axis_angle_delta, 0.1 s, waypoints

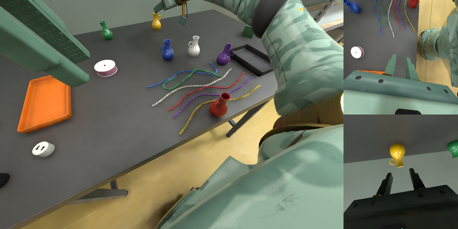R 862 -457 97, 88 12 -46, -15 99 -1, 46. L 421 -34 202, 6 -29 -96, -89 41 -18, 24. Camera 269 -45 270, 43 -35 -83, -63 -78 0

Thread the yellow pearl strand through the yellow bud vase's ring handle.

right position: 0.2 -0.1 -0.2; rotation: 0.88 -0.29 -0.38 1.6
left position: 0.0 0.0 -0.1; rotation: -0.79 -0.55 -0.25 0.2
